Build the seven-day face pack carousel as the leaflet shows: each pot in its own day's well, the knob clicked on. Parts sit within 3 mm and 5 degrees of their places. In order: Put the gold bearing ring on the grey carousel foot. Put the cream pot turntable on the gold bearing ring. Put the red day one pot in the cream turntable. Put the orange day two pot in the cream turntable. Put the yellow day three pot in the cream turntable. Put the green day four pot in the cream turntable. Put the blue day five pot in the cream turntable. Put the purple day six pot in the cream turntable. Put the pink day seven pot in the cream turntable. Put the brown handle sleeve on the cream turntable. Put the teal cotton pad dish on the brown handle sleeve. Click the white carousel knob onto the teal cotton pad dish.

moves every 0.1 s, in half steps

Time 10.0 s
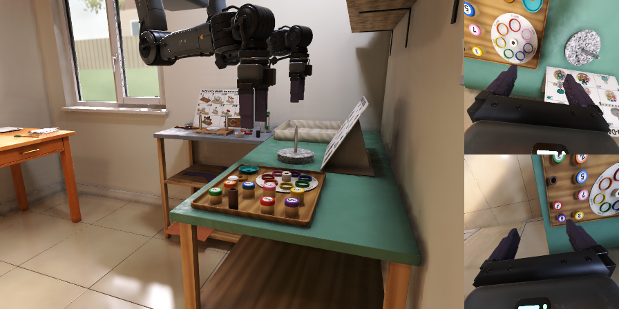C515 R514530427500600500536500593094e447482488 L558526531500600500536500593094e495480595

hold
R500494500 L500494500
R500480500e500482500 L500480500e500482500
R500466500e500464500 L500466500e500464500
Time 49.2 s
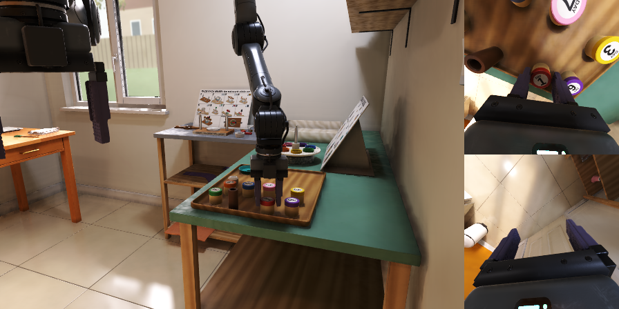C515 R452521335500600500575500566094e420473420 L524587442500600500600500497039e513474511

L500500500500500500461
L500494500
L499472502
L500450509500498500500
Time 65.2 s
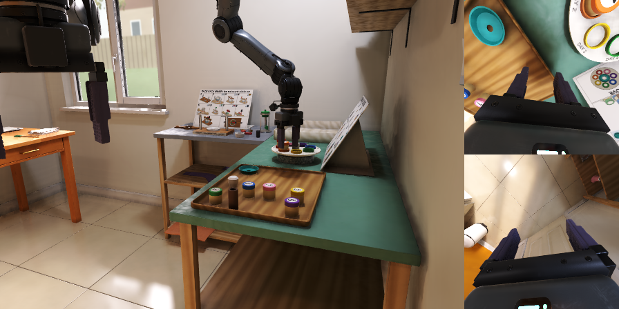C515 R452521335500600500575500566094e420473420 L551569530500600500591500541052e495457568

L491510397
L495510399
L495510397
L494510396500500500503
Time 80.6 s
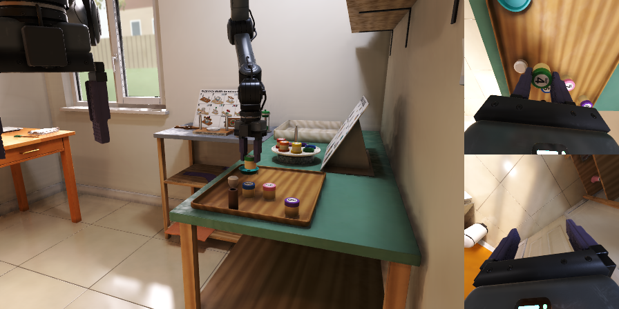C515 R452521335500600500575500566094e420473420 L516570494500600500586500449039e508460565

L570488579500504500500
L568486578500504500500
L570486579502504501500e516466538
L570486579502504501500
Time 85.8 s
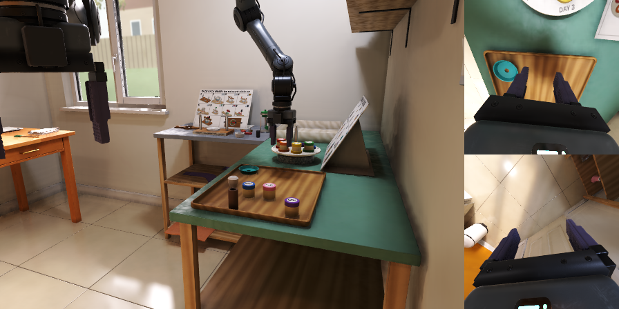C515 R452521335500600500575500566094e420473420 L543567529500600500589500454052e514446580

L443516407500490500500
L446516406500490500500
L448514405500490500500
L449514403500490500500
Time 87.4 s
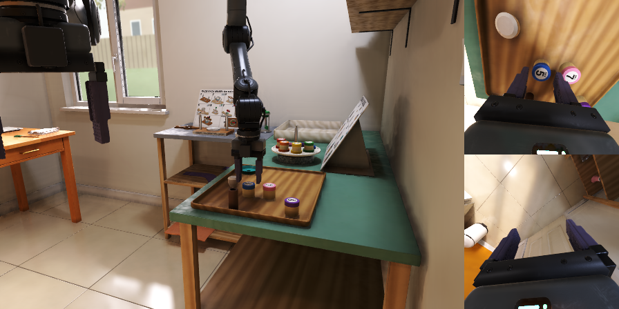C515 R452521335500600500575500566094e420473420 L512581472500600500596500473052e504471543

hold
hold
L499502502
L499506502
L500510500
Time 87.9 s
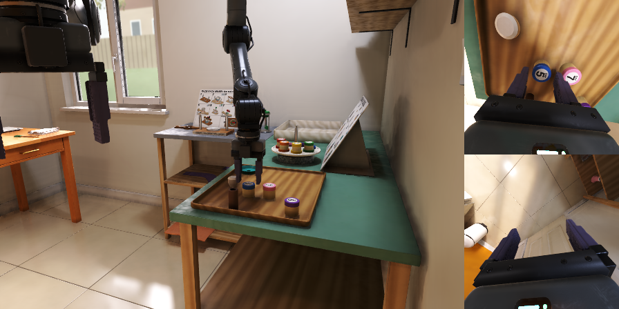C515 R452521335500600500575500566094e420473420 L512582472500600500596500473052e504471543

L500510500
L500510500
L500510500
L500512500
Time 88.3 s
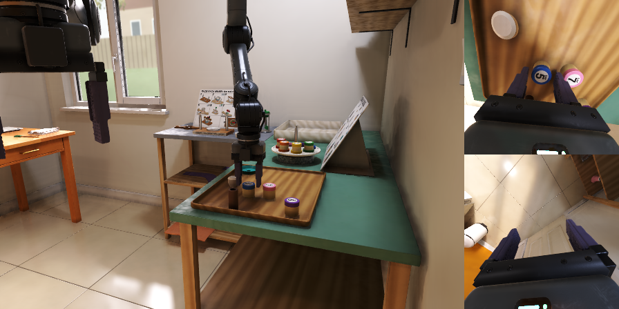C515 R452521335500600500575500566094e420473420 L512585472500600500596500473052e504471541

L500512500
L500512500
L500510500
hold
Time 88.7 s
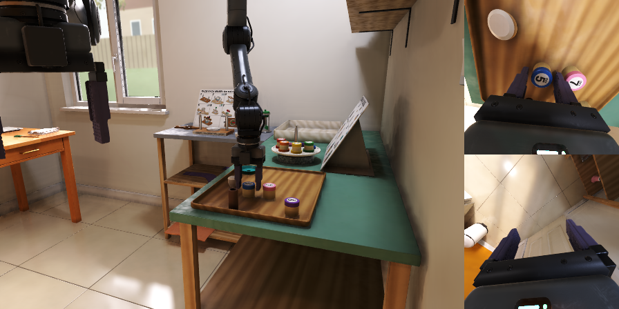C515 R452521335500600500575500566094e420473420 L512587472500600500596500473052e504472539

hold
hold
L502502501500498500460
L502502501500498500460
L500500500500500500460
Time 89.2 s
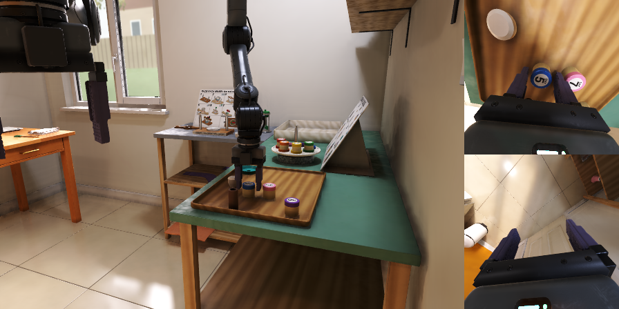C515 R452521335500600500575500566094e420473420 L512587472500600500596500474052e504472539

hold
L500500500500500500460
L500500500500500500490
L500486500500500500490
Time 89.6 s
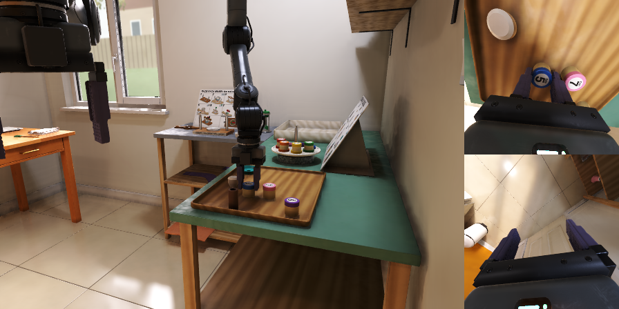C515 R452521335500600500575500566094e420473420 L512587472500600500596500473039e504472539

L499462502500500500490
L511442514
L530432535
L549438557
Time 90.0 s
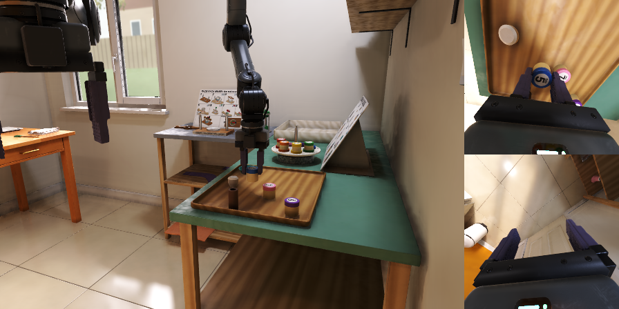C515 R452521335500600500575500566094e420473420 L516574477500600500596500473039e504468549

L561456573
L568472578
L571482582e487476544
L573486583
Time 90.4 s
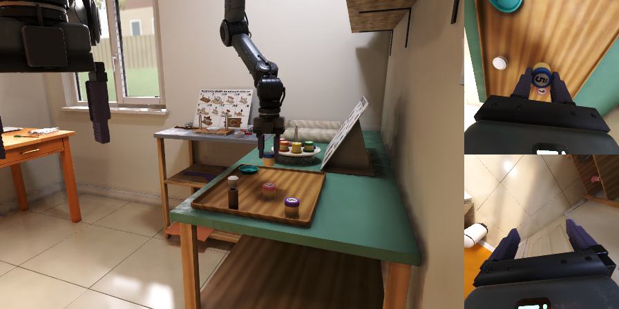C515 R452521335500600500575500566094e420473420 L531568495500600500596500473039e502462561

L570488584
L573488583
L571490582
L571490582
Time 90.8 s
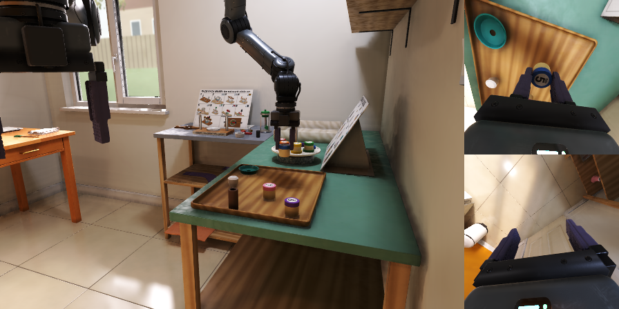C515 R452521335500600500575500566094e420473420 L547565513500600500596500473039e503458568

L570490584
L570488584
L569488586e526482520
L563488589e527482519
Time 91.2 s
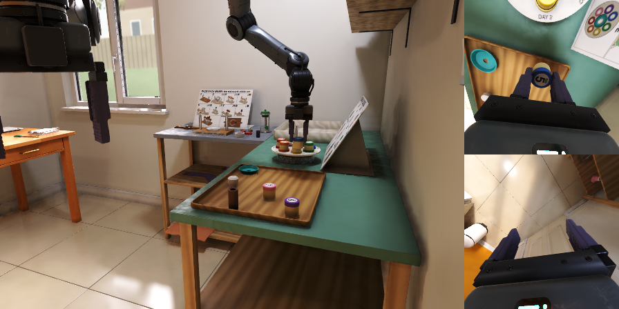C515 R452521335500600500575500566094e420473420 L562563532500600500596500473039e508454573

L558490591e530478522
L557490593e531476523
L552488593e532476521
L547488595e530474520
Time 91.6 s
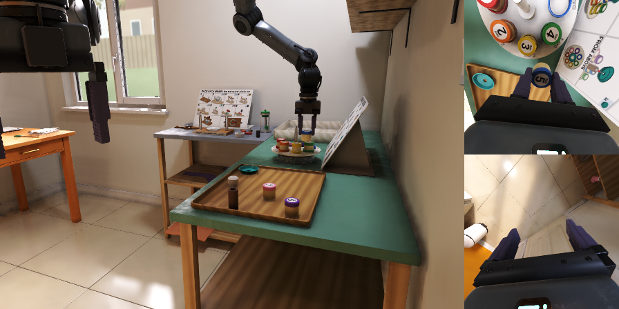C515 R452521335500600500575500566094e420473420 L572561550500600500596500473039e515449578

L543490600e529474517
L537492593e528478515
L533496583
L527502571
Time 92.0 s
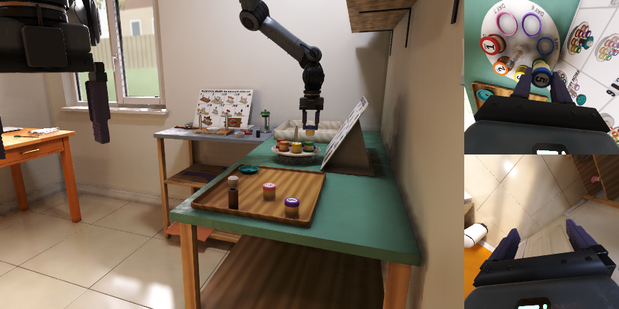C515 R452521335500600500575500566094e420473420 L581559572500600500596500473039e522444581

L521508555
L514514537
L508516521
L504512511
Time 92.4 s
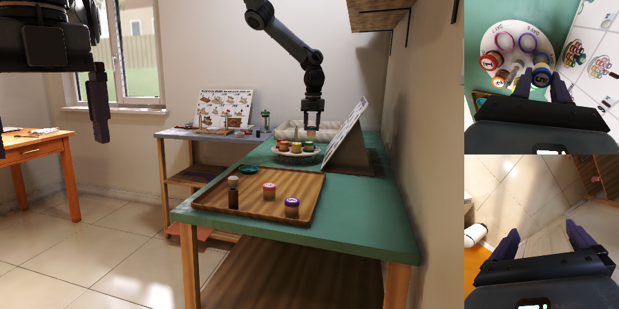C515 R452521335500600500575500566094e420473420 L584562580500600500596500473039e527444579

hold
hold
hold
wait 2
L498524499
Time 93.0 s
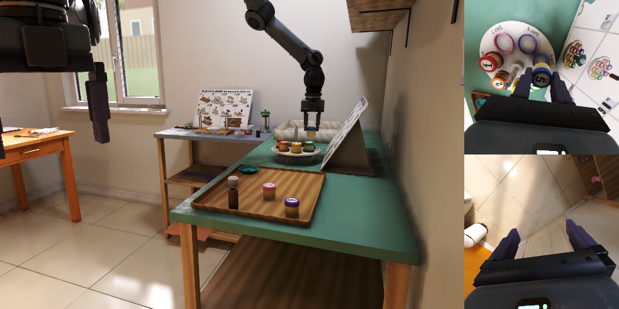C515 R452521335500600500575500566094e420473420 L584563580500600500596500473039e527444579

L498546499
L499550497
L500544500
L499536502
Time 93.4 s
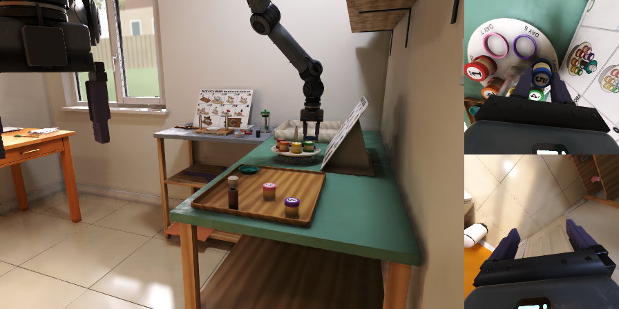C515 R452521335500600500575500566094e420473420 L584574580500600500596500473039e532450572

L500526500
L500514500
hold
hold
